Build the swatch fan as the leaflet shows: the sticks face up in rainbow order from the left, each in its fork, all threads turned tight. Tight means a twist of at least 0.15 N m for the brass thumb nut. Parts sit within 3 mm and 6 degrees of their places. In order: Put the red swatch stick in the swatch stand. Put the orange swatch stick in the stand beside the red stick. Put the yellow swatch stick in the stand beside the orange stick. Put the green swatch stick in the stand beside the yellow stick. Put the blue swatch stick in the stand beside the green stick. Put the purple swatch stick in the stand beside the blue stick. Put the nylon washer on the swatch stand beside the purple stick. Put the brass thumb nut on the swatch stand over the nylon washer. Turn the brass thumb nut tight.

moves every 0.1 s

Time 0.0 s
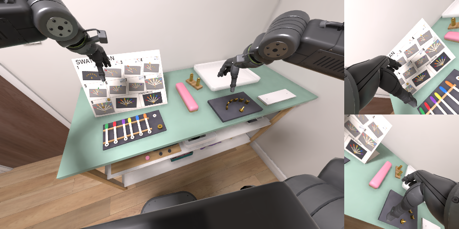C550 R550565345500600500481500598080t513490603i518589604m503590605r489590602l476588586e615531277 L437555347500600500519500402081t513510603i518411604m503410605r489410602l476412586e392512265

R500499499 L500499499
Lm500501500
Li498500500m500516499r500509501l500502501
Li497500500m500537488r500536496l502520506
Li496500500m501547468r502554473l505545497
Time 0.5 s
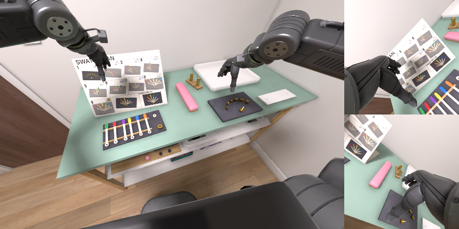C550 R550565345500600500481500598080t513490603i518589604m503590605r489590602l476588586e615531277 L437555347500600500519500402074t513510603i516411604m503437600r489433602l477424590e392512265

L499500498i497500500m502536463r502545457l506552473
Lm501517473r502521461l504534460
Li499500500m501504488
Lm500502494l500500488
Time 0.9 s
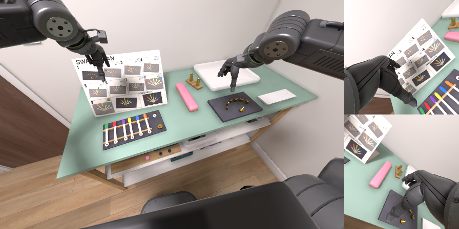C550 R550565345500600500481500598080t513490603i518589604m503590605r489590602l476588586e615531277 L437555347500600500518500402061t513511603i513411604m505463566r491467559l482468553e392512265

Li500501500m500500496r500500496l500499496
R499499498 L499506495500504500500t500494501i500506501m500500497
R497499496 L498516490500511500500t500491500i500511497
R496499494 L496527484500518500500t500488495i500514490
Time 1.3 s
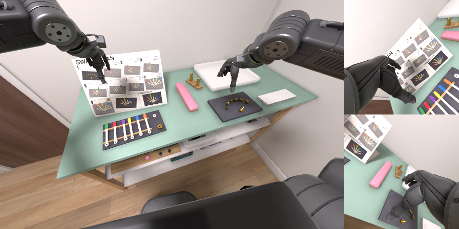C550 R550565344500600500482500598080t513490603i518589604m503590605r489590602l476588586e615531277 L437558345500600500512500401049t513503604i513421604m505463563r491467556l482467551e390514264

R495499493 L495533481500521500500t500487488i500513487
R494499493 L495535479500523499500t500489487i500510490
R494500493 L496535479500523499500t500489491i500510496
R494500492 L496535479500523499500t501489496i501510499e481523484
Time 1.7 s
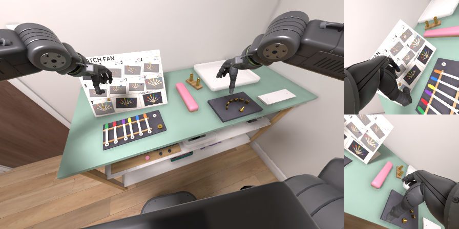C550 R548565342500600500482500598080t513490603i518589604m503590605r489590602l476588586e615531277 L436570339500600500485500401026t513489591i513436592m505463563r491467556l482467551e383523259

R494500491 L496535479500523500500t501490499i501512500
R493499491 L496536479500523500500t502489500i501505500
R493499491 L496536479500523500500t501492500i501505500
R493499491 L496536479500523500500
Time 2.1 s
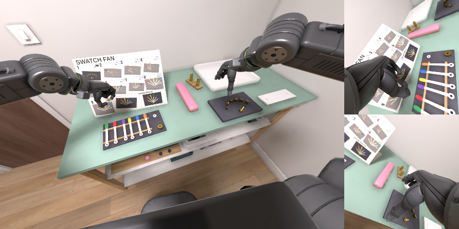C550 R546565340500600500482500598080t513490603i518589604m503590605r489590602l476588586e615530277 L434583332500600500459500409010t515477591i515444592m505463562r491467556l482467551e377530254

R493499490 L496535479500523500500t499501499i500503499
R493499490 L496535480500523500500t499499498i501509496m500500498r500499498l501500498
R493499490 L496535480500523499500t500502500i500501500m501500500r500499500l500500499
R493500491 L496535480499523499500t500498499i500502499m500500501
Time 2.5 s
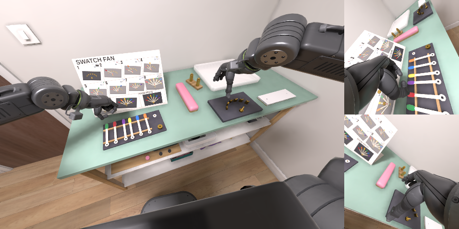C550 R543565337500600500482500598080t513490603i518589604m503590605r489590602l476588586e615530278 L433595325500600500436500423008t514477590i515449591m506464562r491466555l482467549e374538249

R493500491 L495536479500523500500t500499501i499496502m500500501r500500501l500500501
R494500491 L495536479500523500500e496515494
R494499491 L496536479500524500500
R495499492 L496535480500523500500
